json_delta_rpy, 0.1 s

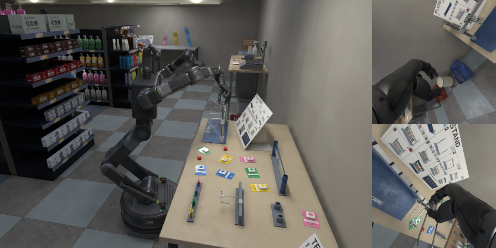R 529 -66 259, -37 -39 -84, 93 -24 -29, 14, tips 16 30 124, 24 59 126, 7 59 126, -10 43 56, -22 42 51. L 429 383 352, 14 46 -88, -96 28 0, 32, tips 15 -23 124, 24 -70 125, 6 -71 125, -10 -40 66, -21 -39 59. Base. Camera 181 -1730 827, 5 92 -40, 100 -5 1

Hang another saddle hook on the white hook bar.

{"right": {"position": {"x": 10.1, "y": 10.8, "z": -9.8}, "rotation": {"roll": 0.0, "pitch": 0.3, "yaw": 0.2}, "grip": 0.00}, "left": {"position": {"x": 0.3, "y": 0.1, "z": -0.2}, "grip": 0.33}}
